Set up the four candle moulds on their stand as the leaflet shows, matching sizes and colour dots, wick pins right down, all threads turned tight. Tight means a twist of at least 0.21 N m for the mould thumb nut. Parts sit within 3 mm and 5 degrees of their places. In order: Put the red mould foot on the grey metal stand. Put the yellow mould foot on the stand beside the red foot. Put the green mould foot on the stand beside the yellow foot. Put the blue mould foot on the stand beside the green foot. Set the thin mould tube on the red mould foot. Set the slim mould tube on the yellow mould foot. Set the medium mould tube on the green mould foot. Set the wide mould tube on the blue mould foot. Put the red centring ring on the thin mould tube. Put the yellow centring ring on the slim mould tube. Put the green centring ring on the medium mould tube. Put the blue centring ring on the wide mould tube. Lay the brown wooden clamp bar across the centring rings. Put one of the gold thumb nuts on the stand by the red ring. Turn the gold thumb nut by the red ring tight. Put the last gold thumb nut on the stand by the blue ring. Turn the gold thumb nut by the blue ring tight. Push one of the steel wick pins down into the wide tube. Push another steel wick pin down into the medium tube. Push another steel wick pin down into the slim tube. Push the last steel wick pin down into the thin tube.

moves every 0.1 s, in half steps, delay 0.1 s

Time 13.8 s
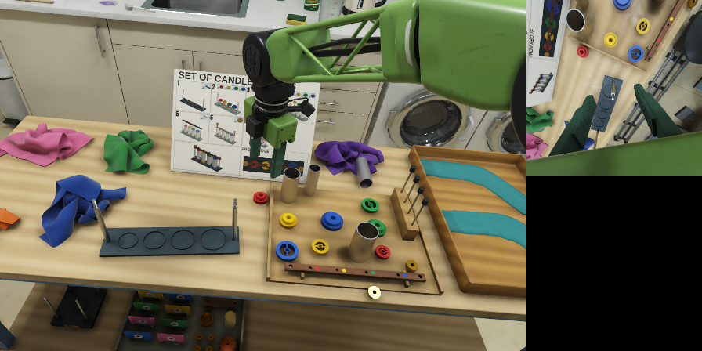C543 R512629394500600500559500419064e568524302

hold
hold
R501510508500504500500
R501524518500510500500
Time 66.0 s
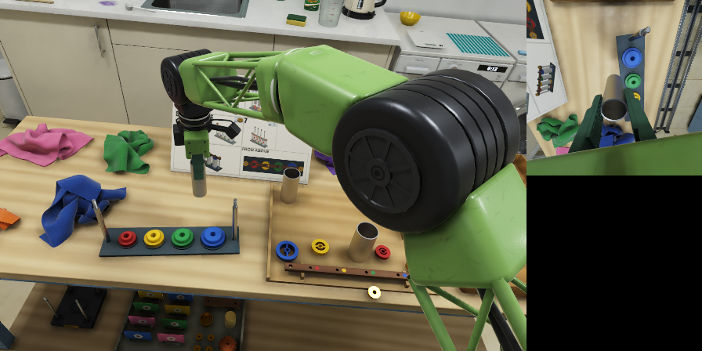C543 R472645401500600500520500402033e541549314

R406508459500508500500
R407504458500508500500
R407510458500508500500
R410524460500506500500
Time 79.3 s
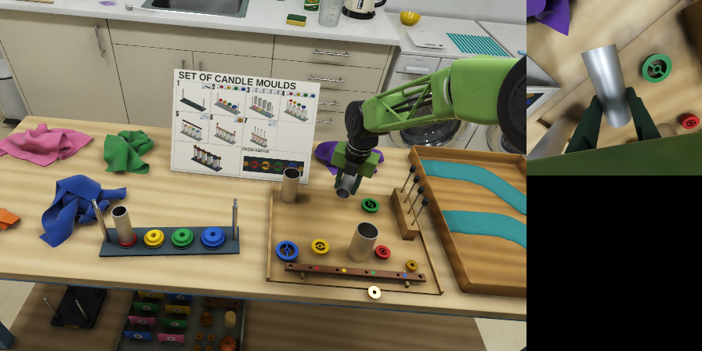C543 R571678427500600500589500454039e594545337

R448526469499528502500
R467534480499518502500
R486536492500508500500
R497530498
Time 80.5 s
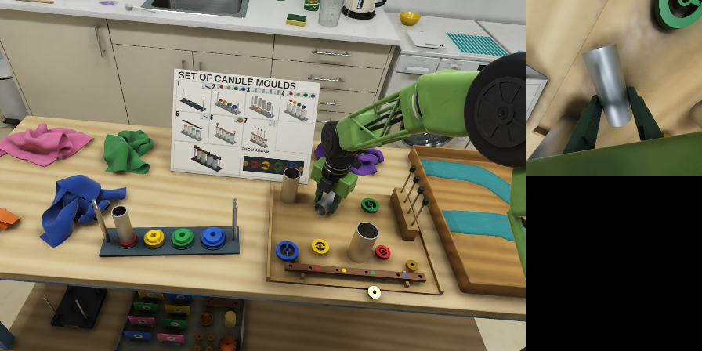C543 R559688420500600500577500436047e586548337

hold
R500500500499500502500
R500500500495500504500
R502500501492500507500
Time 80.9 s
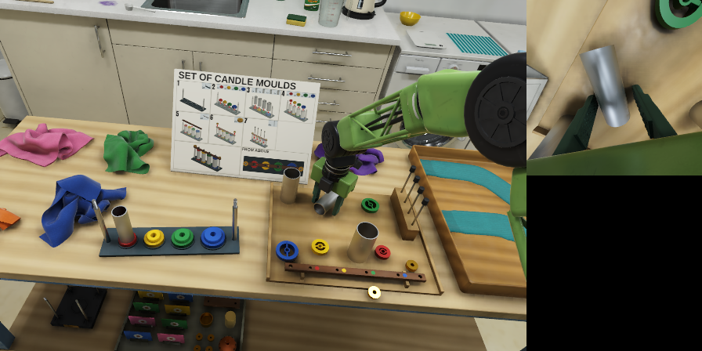C543 R559688420499600499577500436058e586548337

R502500504487500510500
R503500502482500514500
R503500502480500517500
R503498502478500519500
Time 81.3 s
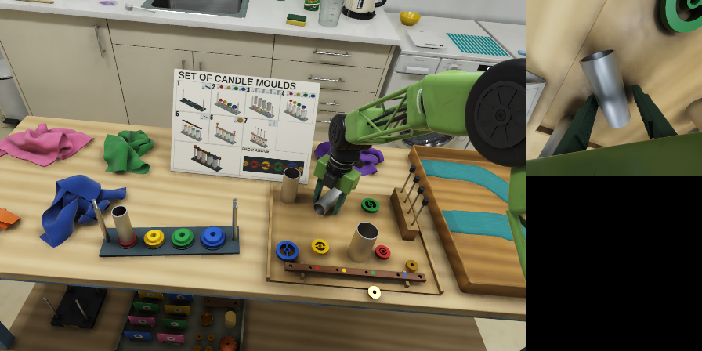C543 R560688421490599488577500436058e589552341

R502498504478500519500
R502500504478500519500
R503496502478500519500
R505496504477500518500
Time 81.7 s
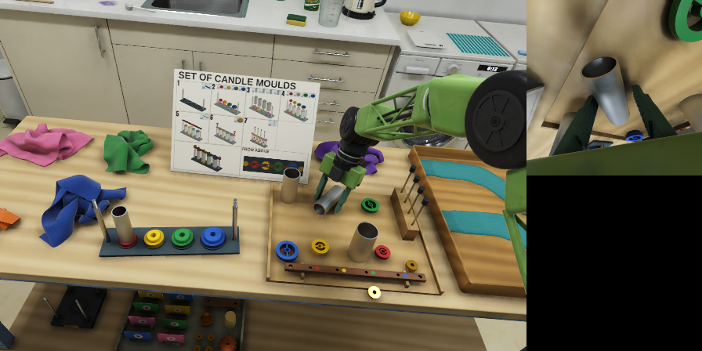C543 R560687421477593473577500436058e595558347

R504498505477500518500
R502496504478500519500
R505496504478502519500
R503496502480500517500
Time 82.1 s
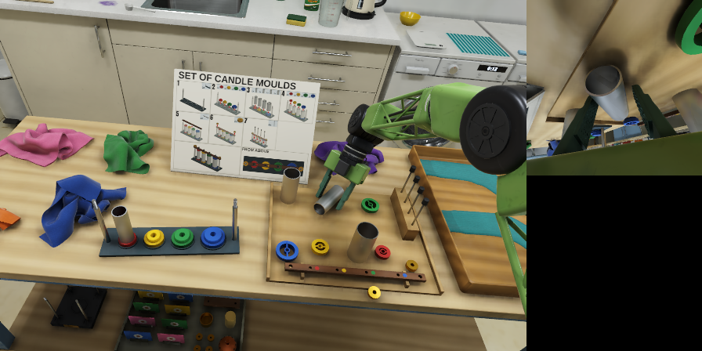C543 R561686422465583458577500436058e600567354

R502496504481500516500
R502496504485500514500
R503498502488500509500
hold
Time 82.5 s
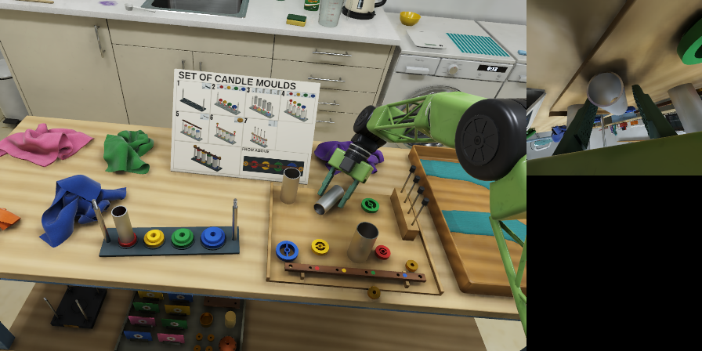C543 R562685423456573448577500436058e604576360

R498502499499500502500
hold
hold
hold
R500500500500500500470
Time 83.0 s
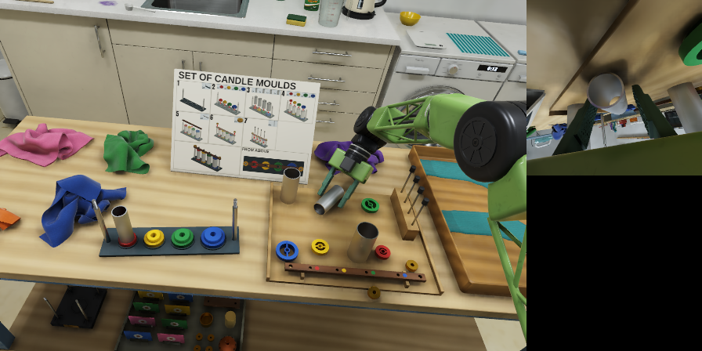C543 R562685423455572447577500436058e604577361

hold
hold
hold
hold
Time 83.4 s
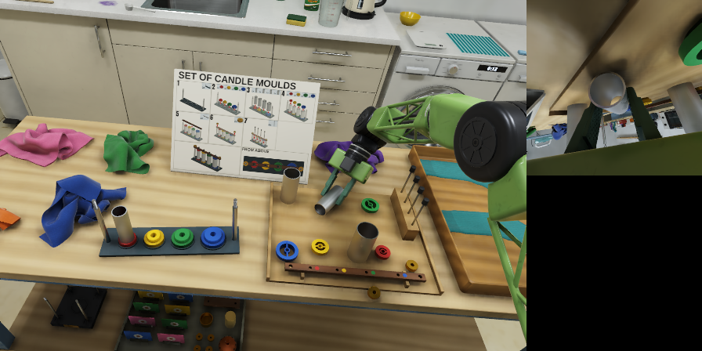C543 R562685423455572447577500436039e604577361

hold
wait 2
R500486500
R500468500
R498440499
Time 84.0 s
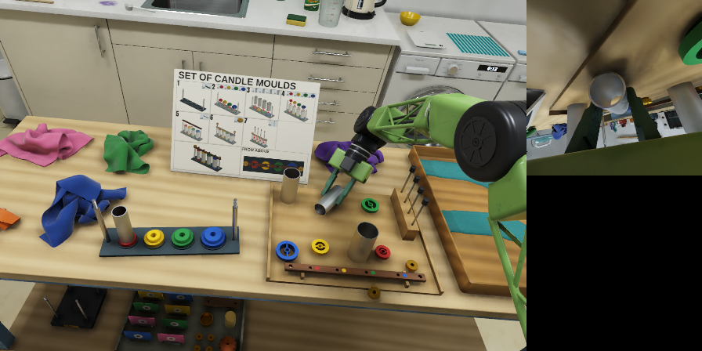C543 R562684423455572446577500436039e604577360

R494418498503498502500
R482404494508494506500
R472402491511492508500
R458410486516490512500
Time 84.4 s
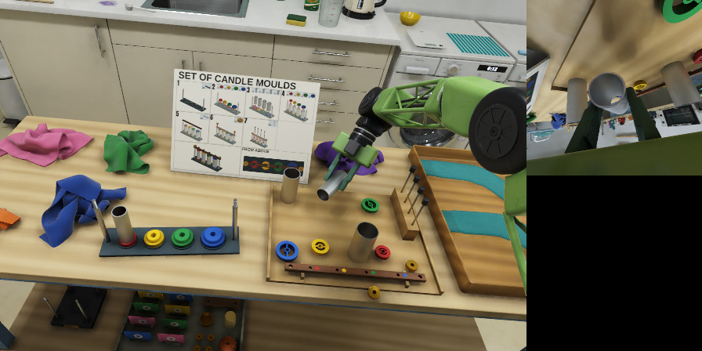C543 R560667422455573448578504437039e604567355

R450420483521486516500
R443436482522484517500
R442452481524484515500
R443464482524484515500
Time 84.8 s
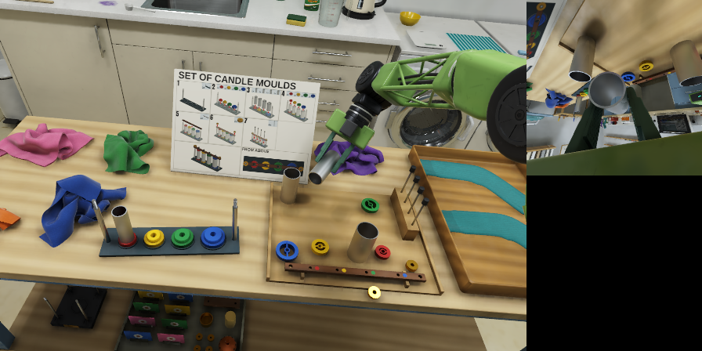C543 R549650419452575454583521448039e600554345

R443472482524484515500
R443480482525484514500
R443480480526484512500
R443484480526482512500
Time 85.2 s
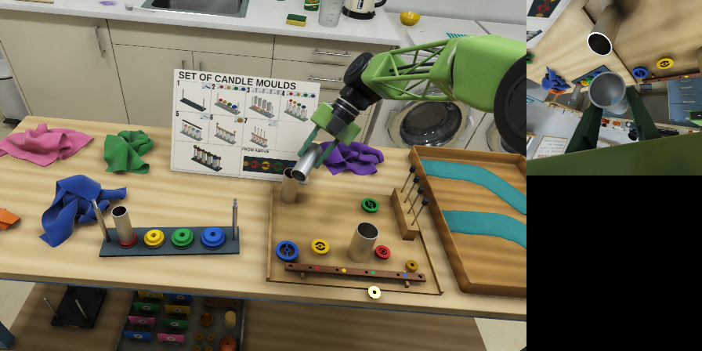C543 R536643415449577462585539464039e594546337

R443490482526482512500
R443490482526484512500
R444490481526484512500
R443490482526482512500
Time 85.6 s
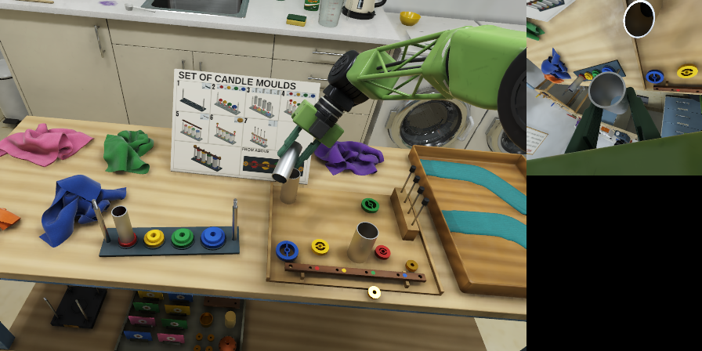C543 R523641411446579471584552485039e588539330

R442488481527482510500
R442490481526482509500
R443490482526484509500
R445490484527484508500
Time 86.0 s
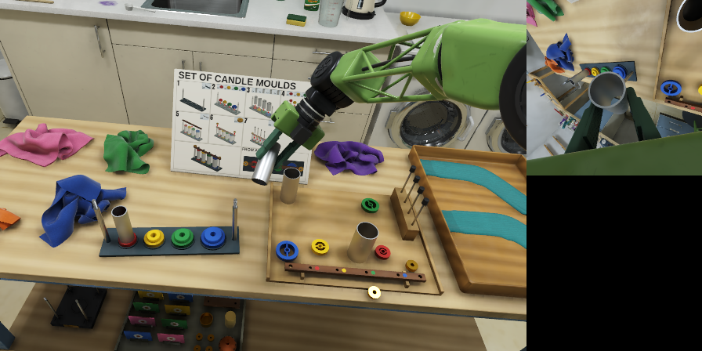C543 R510638407443580480580559508039e583535323

R444486481528482509500
R442490481527482508500
R443492482528484506500
R443488480528484506500
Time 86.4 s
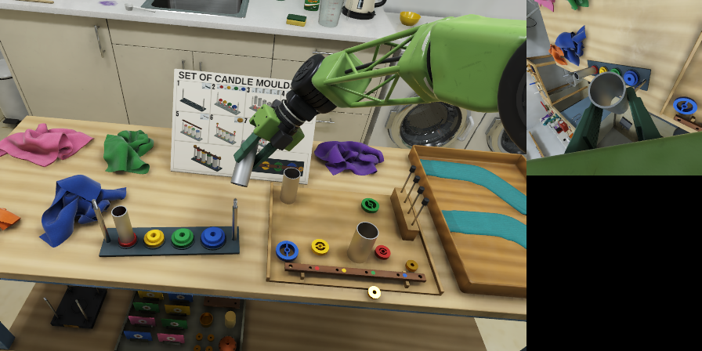C543 R497636403441580488574560531039e577531317

R444488481528482506500
R443490482528482506500
R443488482529484504500
R443488480528484503500
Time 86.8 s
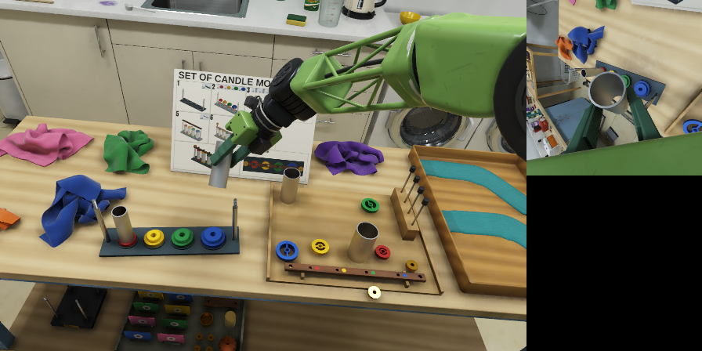C543 R485634399438579498566553553039e572529311

R443490480528484503500
R443492482528482503500
R443494482529482502500
R443502482529484502500
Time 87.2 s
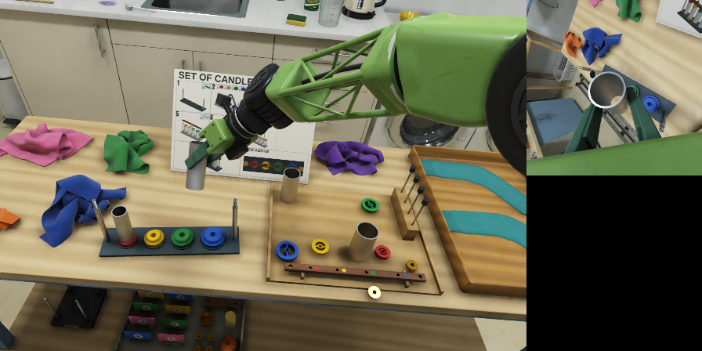C543 R472632394436577506556541572039e566527305

R443506480529484502500
R444516481529484502500
R444526481530486500500
R444542481530486500500
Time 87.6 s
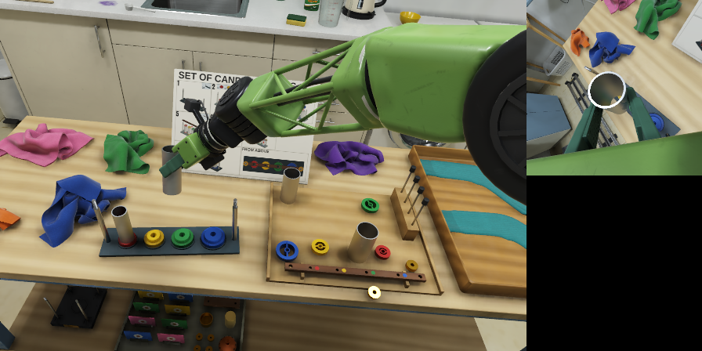C543 R459634390434574515546524586039e559527301

R446560482528486499500
R457584488523488500500
R468594489516492499500
R485594494508496499500
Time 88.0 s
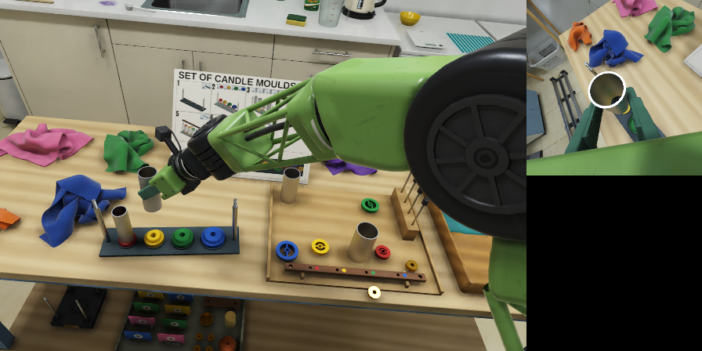C543 R447647387433570523536504593039e549533301

R492588497504498501500
R498566499
R500538500
R501516498
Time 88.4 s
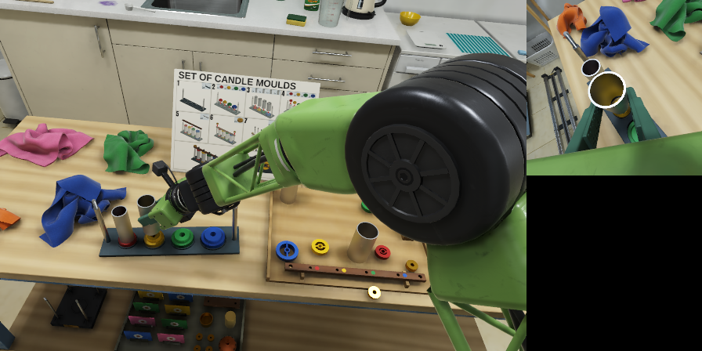C543 R445666386432569525535500594039e542542307

hold
hold
hold
hold
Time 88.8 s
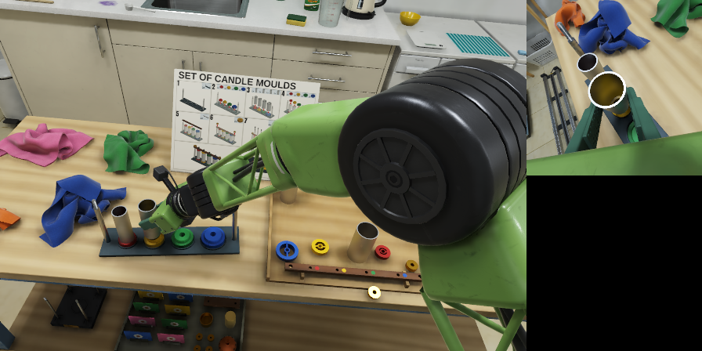C543 R445668386432569525535500594039e542543307

R502502501
R502506501
R500510500
R500510500
R500508500
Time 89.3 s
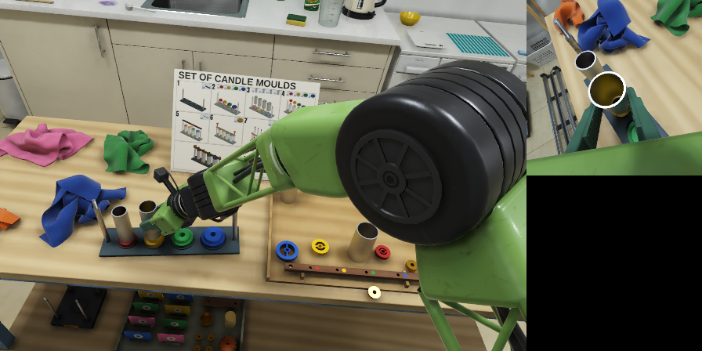C543 R445670386432569525535500594039e541544308

R500508500
R500510500
R500510500
R500510500
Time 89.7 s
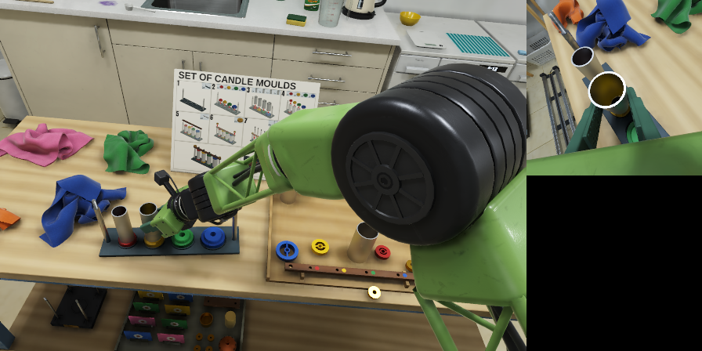C543 R445672386432569525534500594039e541545309

R500508500
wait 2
R500502500
hold
R500502500500500500513
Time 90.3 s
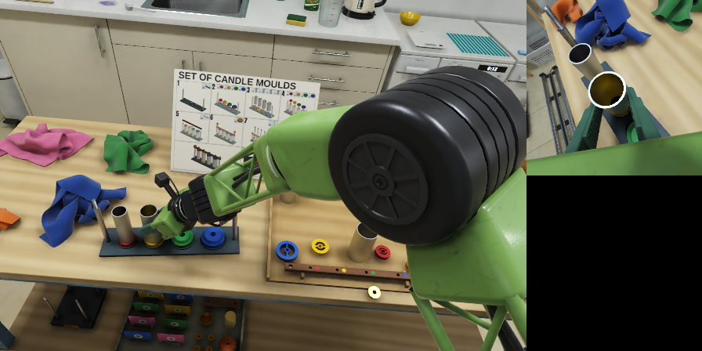C543 R445673386432569525535500594039e540546309

hold
R500500500
hold
hold
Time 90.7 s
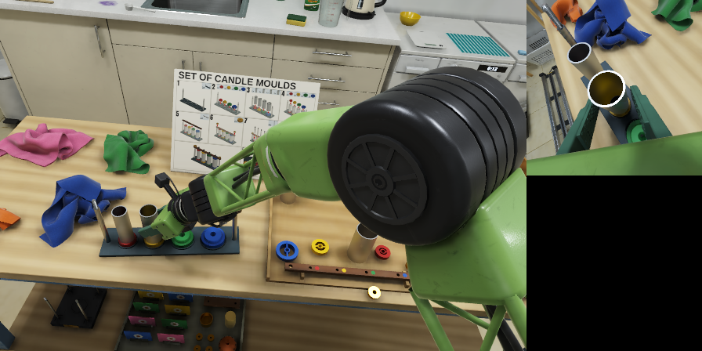C543 R445673386432569525535500594052e540546309

hold
R500488500
R500472500
R500448500
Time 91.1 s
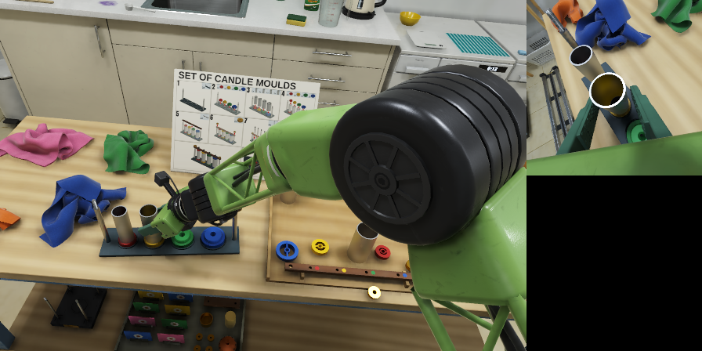C543 R445671386432569525535500594052e541545309

R505432504500500497516
R523430512499498494500
R542440524497498490500
R559462532495500486500
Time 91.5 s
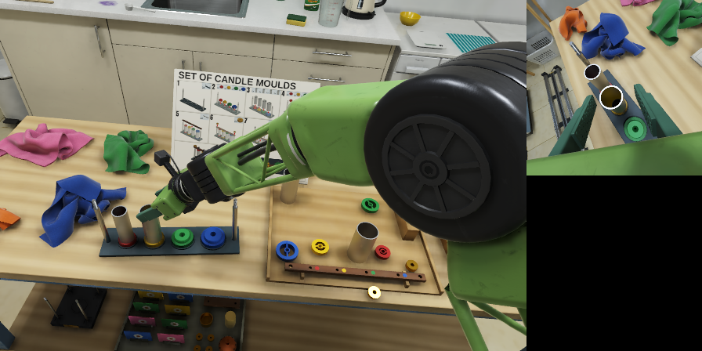C543 R449657388434571524534500594068e546538305

R572482537495500484500
R581496546494498481500
R588500549494498481500
R591500548494498481500
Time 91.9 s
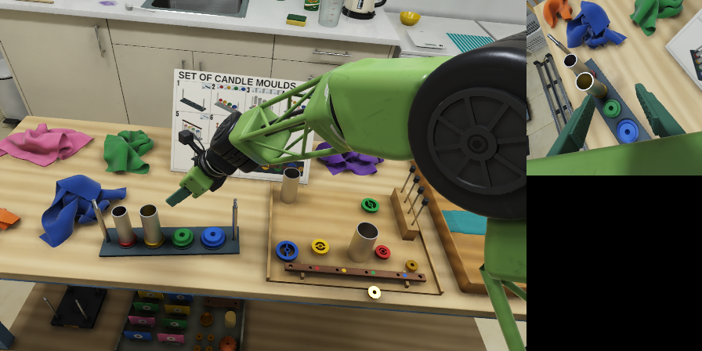C543 R465653397444580520533499594068e554534307

R591502548494498478500
R593502550494498478500
R591500548493498480500
R591498548493498480500
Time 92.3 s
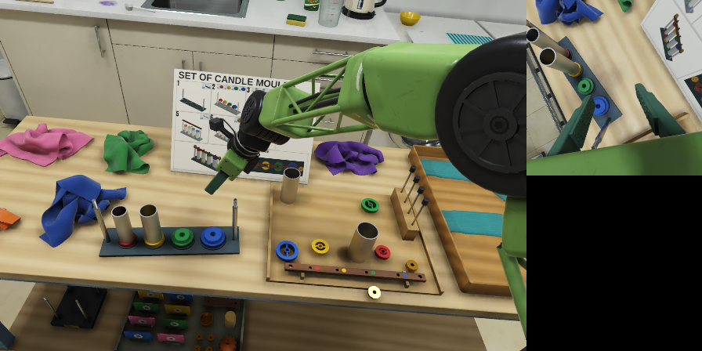C543 R486653407457589515531499595068e563535313

R591500548494498478500
R591500548494498478500
R591500548493498480500
R591500548493500480500
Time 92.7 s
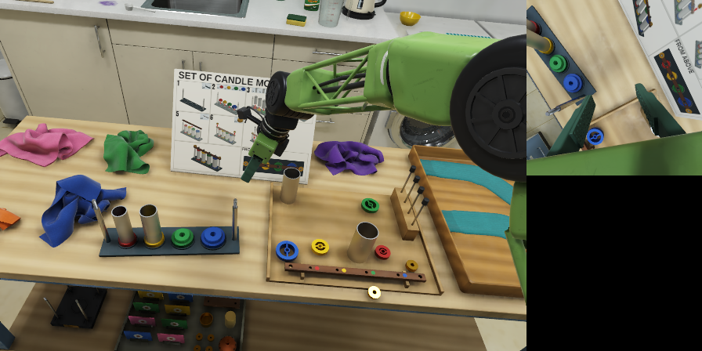C543 R507653418471595510530499596068e570537320

R591500548493498480500
R591498548493498480500
R591498548494498478500
R587498548496498479500
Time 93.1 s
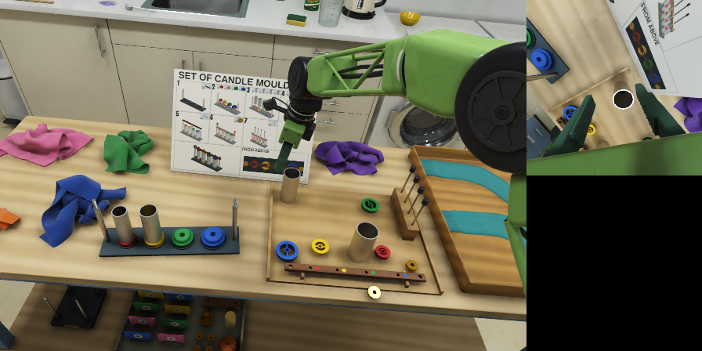C543 R528653429486599504529500596068e576542328

R580498543495498484500
R566500535495498486500
R542500524496500489500
R522498511498500493500
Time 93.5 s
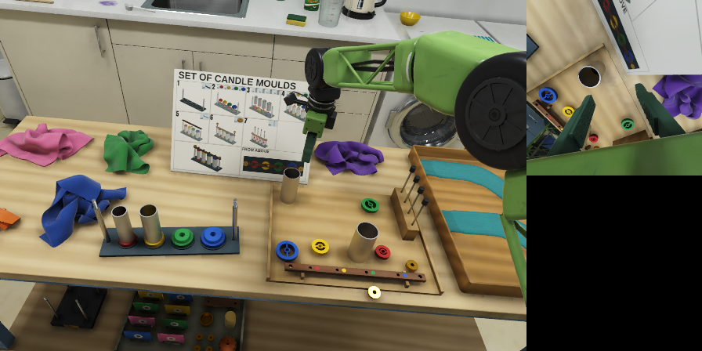C543 R544652438498600500527501596068e581548335

R509500504
hold
hold
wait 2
B499497504
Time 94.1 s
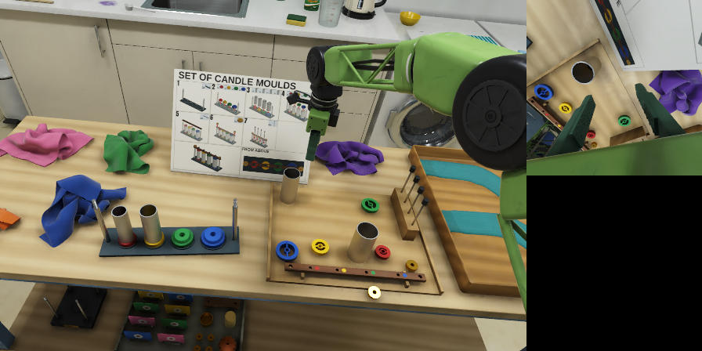C543 R546652439500600499527501596068e582549336

B495489517
B489479531
B486475536
B489480528
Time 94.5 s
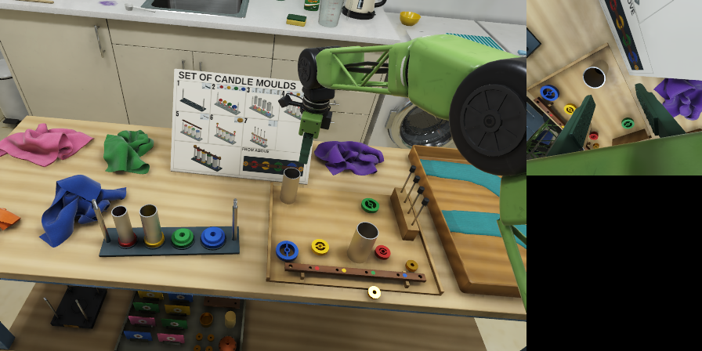C543 R539652434500600499522501597068e580549334

B495491513
hold
hold
hold
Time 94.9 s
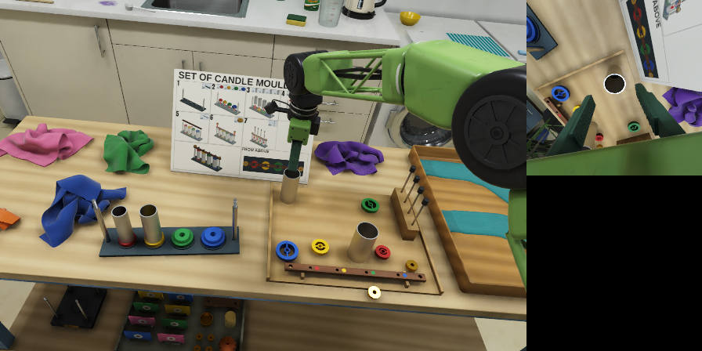C543 R533652428500600500517500599068e579549330

hold
hold
R500506500
R501514498
R503526500
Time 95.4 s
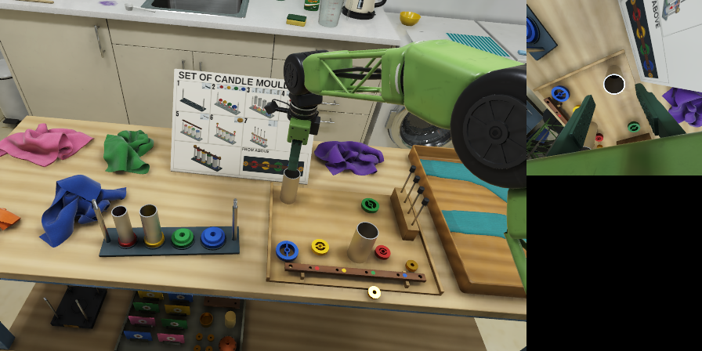C543 R533653428500600499517501598068e579549330

R503532500
R500528500
R500516500
R500508500
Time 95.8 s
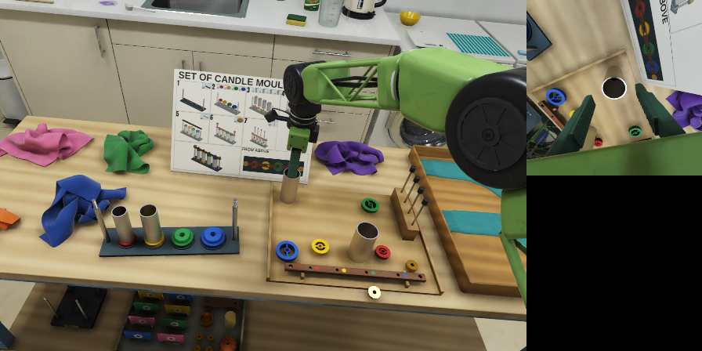C543 R533659428500600499517501598068e579551332

hold
hold
hold
R500506500
R500514500
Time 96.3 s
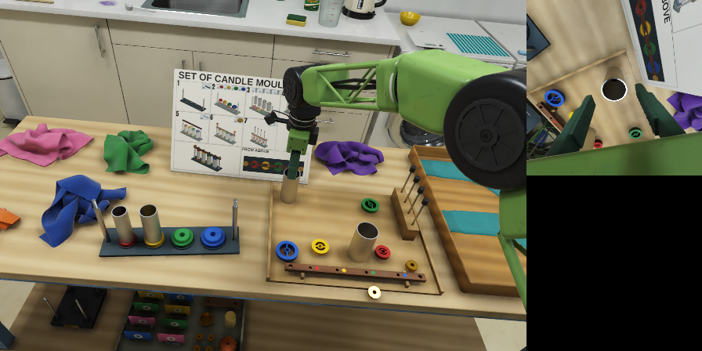C543 R533660428500600499517501598068e578551332

R500528500
R498538499
R498544499
R500540500
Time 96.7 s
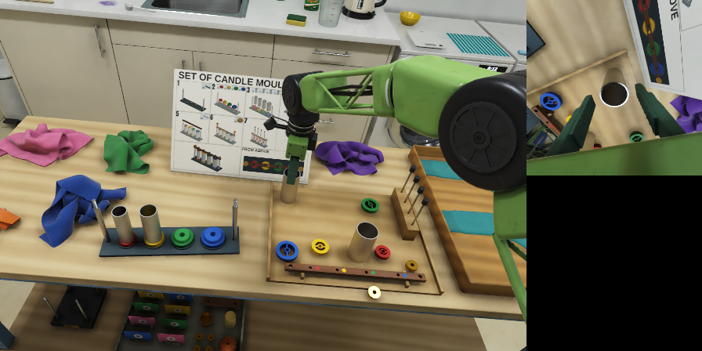C543 R533665428500600499517501598068e578553333

R500530500
R500518500
R500508500
hold
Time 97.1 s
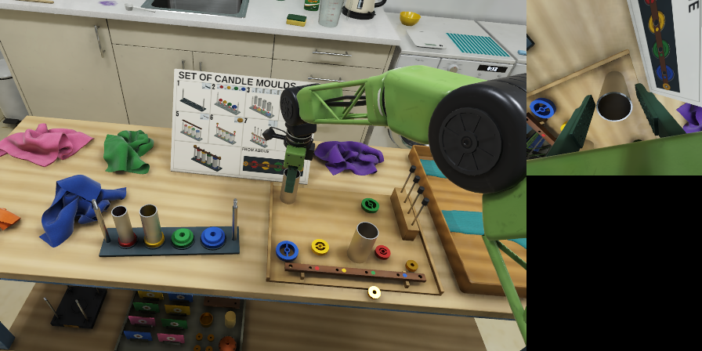C543 R533672428500600499517501598068e577556335

hold
hold
R500500500500500500466
hold
hold
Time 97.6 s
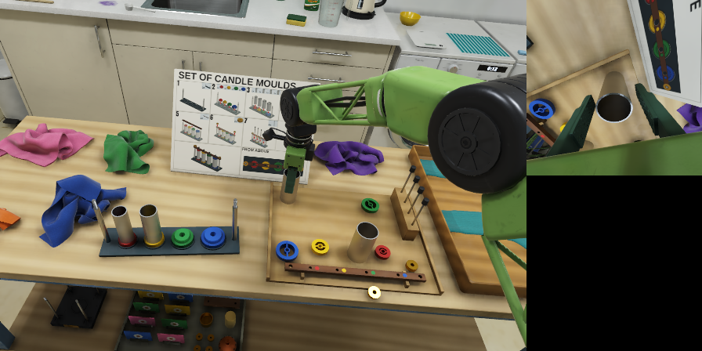C543 R533673428500600499517501598065e577556335

hold
hold
hold
hold
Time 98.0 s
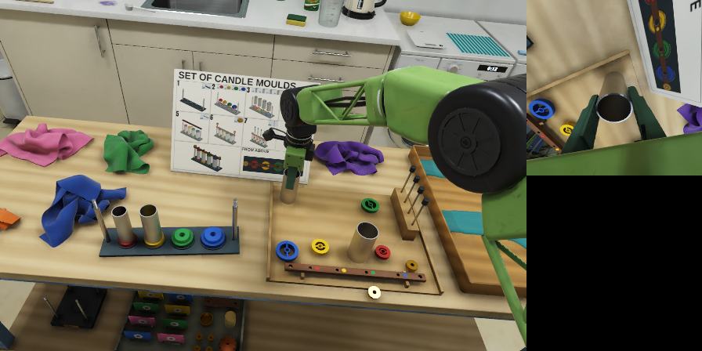C543 R533673428500600499517501598045e577556335

hold
R500488500
R498472499
R490448493
R477434488500498500500
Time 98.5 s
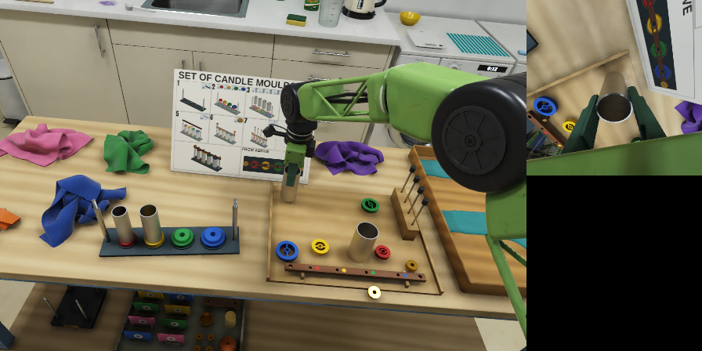C543 R533668428500600499517501598045e577555334

R453438472501494498500
R433454460500492500500
R420466450500492500500
R417476448500492500500
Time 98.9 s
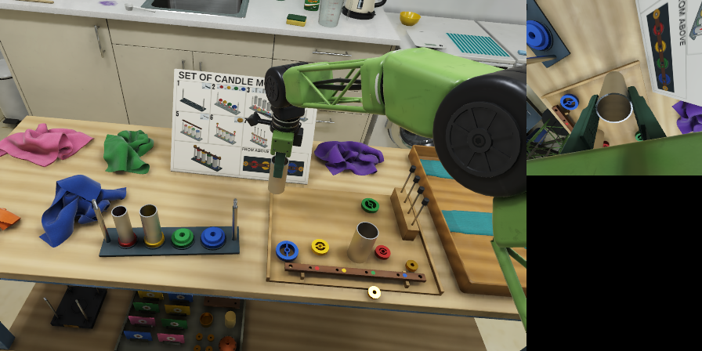C543 R521656420500600500513500599045e573549328

R414480448500490500500
R416480449500490500500
R417480448500490500500
R415480446499490502500
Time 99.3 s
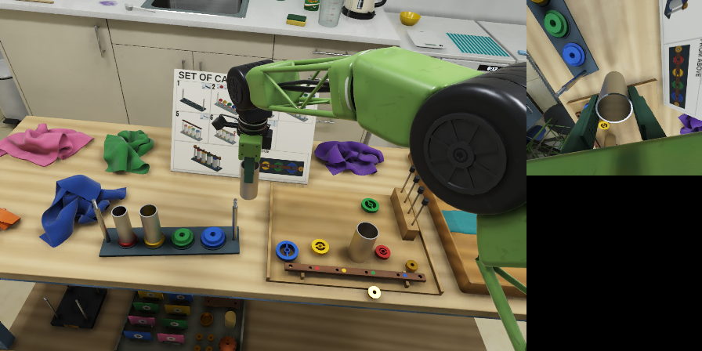C543 R502652409501600500506500600045e563548320

R414478448499492502500
R416480449500492500500
R414484448500490500500
R417494448500490500500
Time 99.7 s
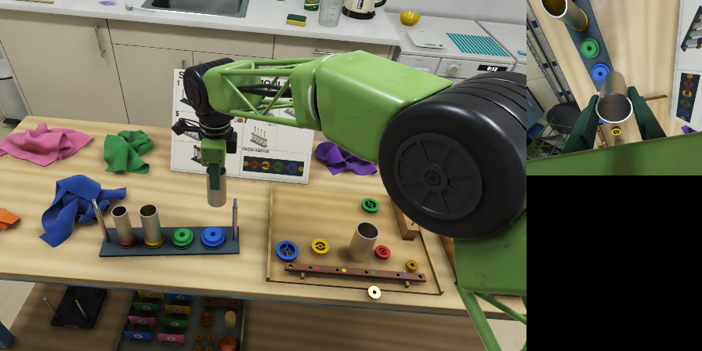C543 R483647397500600500498500600045e553548313

R422520451500492500500
R431544458499492502500
R455566474
R478572486500498500500
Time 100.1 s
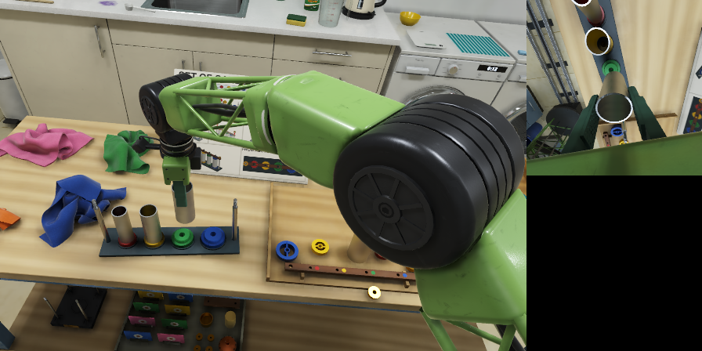C543 R467653387500600500492500600045e543552308

R492556494
R497536498
R500514500
hold
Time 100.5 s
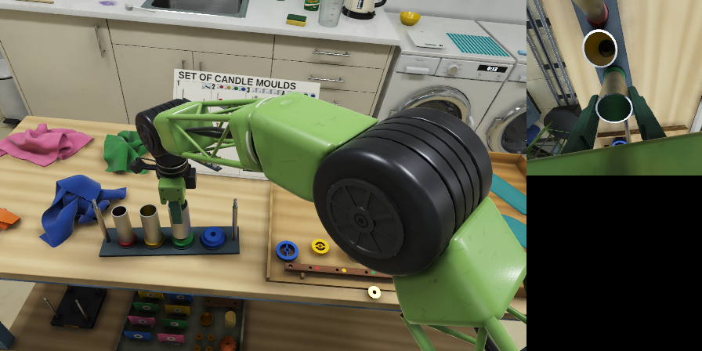C543 R465664386500600500492500600045e539557309

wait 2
R502500501
R502502501
R502506501
R501508498
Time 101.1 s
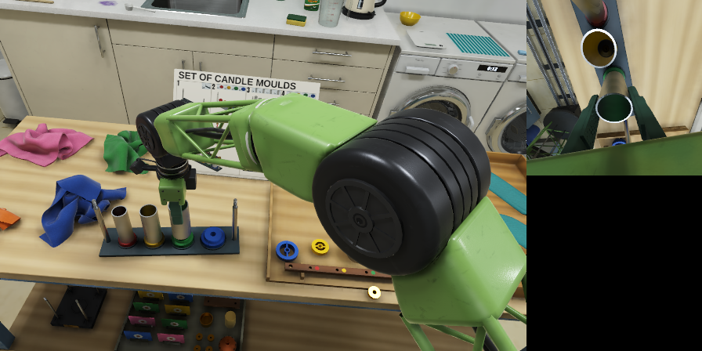C543 R465665386500600500492500600045e539557310

R501510498
R500508500
R499510502
R500508500
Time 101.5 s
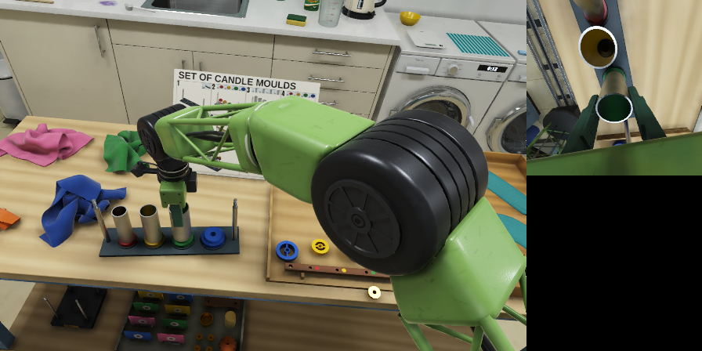C543 R465667386500600500492500600045e538558310

R500508500
R500508500
R500510500
hold
